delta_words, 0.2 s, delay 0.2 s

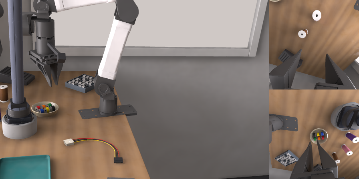R -230 446 1049, 0 100 2, -76 2 -65, 18. L -486 445 1143, 0 100 2, -92 1 -40, 75. Camera 1367, 3 40 92, 100 -7 0

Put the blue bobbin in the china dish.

done
